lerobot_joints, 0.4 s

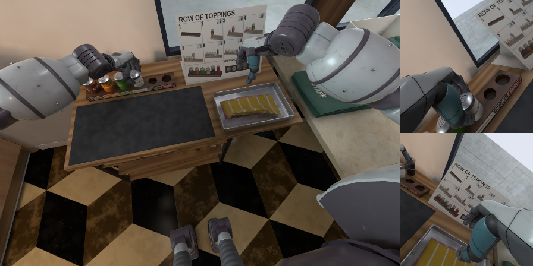R joints 52 62 -33 127 42 -79 48, 627 -299 957, 0 -1 -100, 100 0 0, 63, tips 22 16 154, 34 100 155, 10 100 155. L joints 84 47 -78 95 39 -43 44, 826 168 848, 16 -6 -98, -93 32 -18, 47, tips 21 -24 153, 34 -91 154, 9 -90 154. Torso joints 479. Base. Camera 177 -13 1421, 43 -10 -90, -21 -98 0
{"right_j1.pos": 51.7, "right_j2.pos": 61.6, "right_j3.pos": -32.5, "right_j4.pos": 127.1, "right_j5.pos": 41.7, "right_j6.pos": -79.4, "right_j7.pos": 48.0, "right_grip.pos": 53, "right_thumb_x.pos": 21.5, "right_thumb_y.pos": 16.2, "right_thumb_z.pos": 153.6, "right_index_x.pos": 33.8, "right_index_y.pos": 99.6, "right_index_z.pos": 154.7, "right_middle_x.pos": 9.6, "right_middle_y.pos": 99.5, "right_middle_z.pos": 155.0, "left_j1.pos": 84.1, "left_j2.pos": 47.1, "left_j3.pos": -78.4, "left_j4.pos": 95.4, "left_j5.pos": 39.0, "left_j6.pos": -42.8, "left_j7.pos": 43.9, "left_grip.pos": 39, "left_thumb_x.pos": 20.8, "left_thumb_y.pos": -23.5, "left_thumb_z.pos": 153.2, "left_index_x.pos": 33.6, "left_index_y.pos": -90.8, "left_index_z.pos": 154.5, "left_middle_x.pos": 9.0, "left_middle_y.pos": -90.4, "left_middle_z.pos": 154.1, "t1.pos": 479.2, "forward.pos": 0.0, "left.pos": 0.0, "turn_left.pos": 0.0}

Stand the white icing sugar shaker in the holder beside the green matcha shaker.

{"right_j1.pos": 51.7, "right_j2.pos": 61.6, "right_j3.pos": -32.5, "right_j4.pos": 127.1, "right_j5.pos": 41.7, "right_j6.pos": -79.4, "right_j7.pos": 48.0, "right_grip.pos": 53, "right_thumb_x.pos": 21.6, "right_thumb_y.pos": 16.3, "right_thumb_z.pos": 153.6, "right_index_x.pos": 33.9, "right_index_y.pos": 99.7, "right_index_z.pos": 154.7, "right_middle_x.pos": 9.6, "right_middle_y.pos": 99.6, "right_middle_z.pos": 154.9, "left_j1.pos": 84.1, "left_j2.pos": 47.1, "left_j3.pos": -78.4, "left_j4.pos": 95.3, "left_j5.pos": 38.8, "left_j6.pos": -42.7, "left_j7.pos": 43.9, "left_grip.pos": 41, "left_thumb_x.pos": 20.8, "left_thumb_y.pos": -22.0, "left_thumb_z.pos": 153.3, "left_index_x.pos": 33.6, "left_index_y.pos": -91.9, "left_index_z.pos": 154.5, "left_middle_x.pos": 9.0, "left_middle_y.pos": -91.6, "left_middle_z.pos": 154.2, "t1.pos": 479.1, "forward.pos": 0.0, "left.pos": 0.0, "turn_left.pos": 0.0}
